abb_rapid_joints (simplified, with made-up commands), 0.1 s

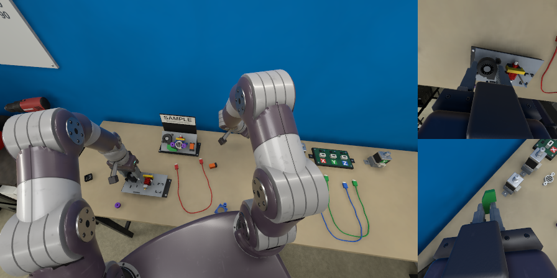R joints 9 5 47 100 -81 34 129, 427 -376 160, 22 -60 -77, -92 -38 3, 15. L joints -6 36 19 98 0 28 -23, 458 149 69, 0 0 -100, -48 -88 0, 45. Torso joints 780. Base. Camera 12 -28 769, 57 -22 -79, -37 -93 0
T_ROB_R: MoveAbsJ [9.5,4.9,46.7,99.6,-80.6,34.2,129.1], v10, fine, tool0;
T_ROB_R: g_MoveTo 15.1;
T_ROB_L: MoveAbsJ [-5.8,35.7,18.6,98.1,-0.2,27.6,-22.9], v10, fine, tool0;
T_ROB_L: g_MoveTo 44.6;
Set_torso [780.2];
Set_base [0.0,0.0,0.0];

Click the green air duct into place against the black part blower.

T_ROB_R: g_MoveTo 0.0;
T_ROB_L: MoveAbsJ [-5.4,35.8,18.8,98.1,-0.2,27.4,-23.2], v20, fine, tool0;
T_ROB_L: g_MoveTo 34.7;
Set_base [-0.1,0.1,0.0];
